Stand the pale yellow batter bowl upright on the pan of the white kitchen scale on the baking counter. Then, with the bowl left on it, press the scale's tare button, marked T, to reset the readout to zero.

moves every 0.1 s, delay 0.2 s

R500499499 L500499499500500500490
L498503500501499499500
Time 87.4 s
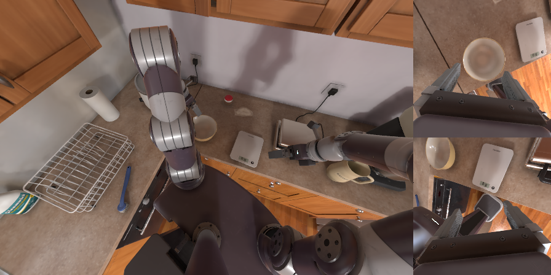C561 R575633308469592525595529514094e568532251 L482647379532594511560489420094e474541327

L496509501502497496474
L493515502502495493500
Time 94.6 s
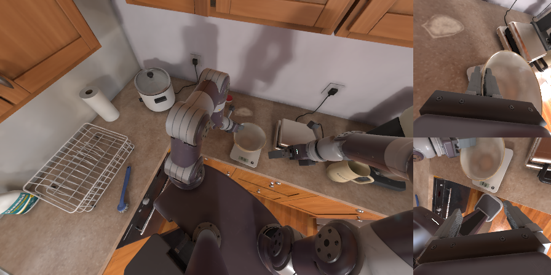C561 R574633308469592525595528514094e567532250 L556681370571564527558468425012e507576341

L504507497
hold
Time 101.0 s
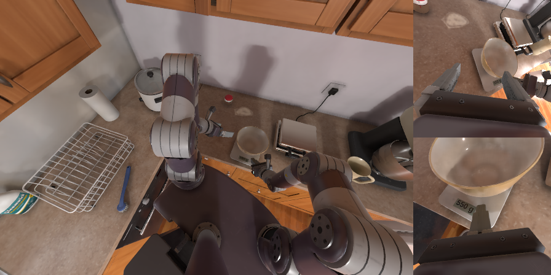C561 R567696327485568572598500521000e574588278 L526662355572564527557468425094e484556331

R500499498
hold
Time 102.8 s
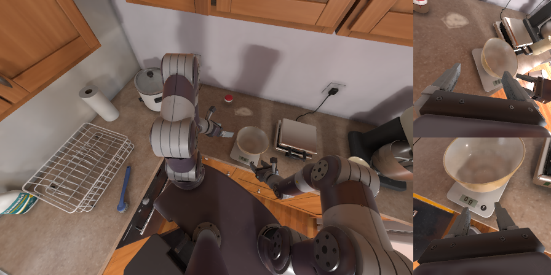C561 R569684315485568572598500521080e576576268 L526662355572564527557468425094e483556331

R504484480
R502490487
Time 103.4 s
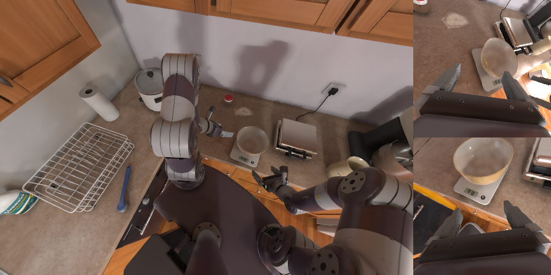C561 R571676305484568571598500522094e579568261 L526662355572564527557468425094e484556331

hold
hold
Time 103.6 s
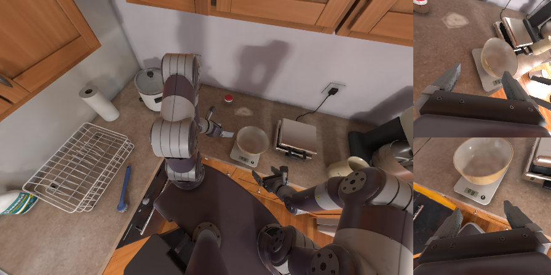C561 R571676305484568571598500522094e579568260 L526662355572564527557468425094e483556331

hold
hold
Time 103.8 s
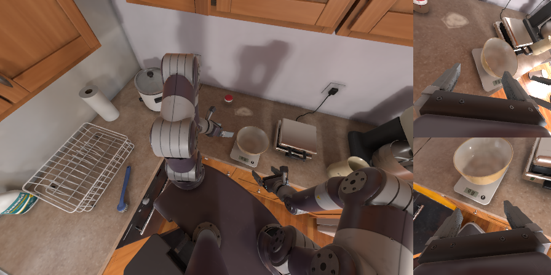C561 R571676305484568571598500522094e579568261 L526662355572564527557468425094e484556331

hold
hold
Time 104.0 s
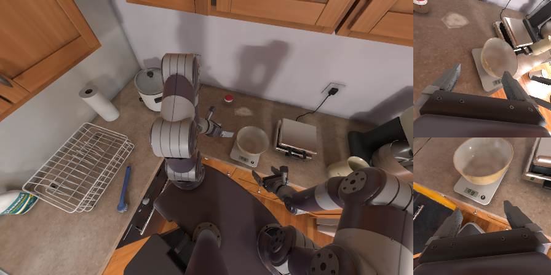C561 R571676305484568571598500522094e579568260 L526662355572564527557468425094e484556331

hold
hold
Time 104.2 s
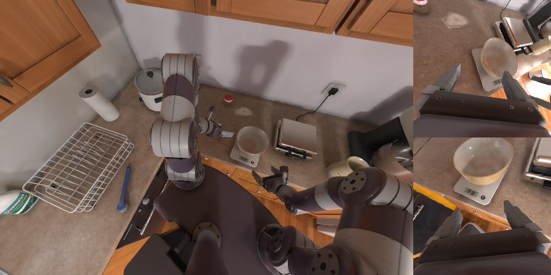C561 R571676305484568571598500522094e579568260 L526662355572564527557468425094e483556331

done
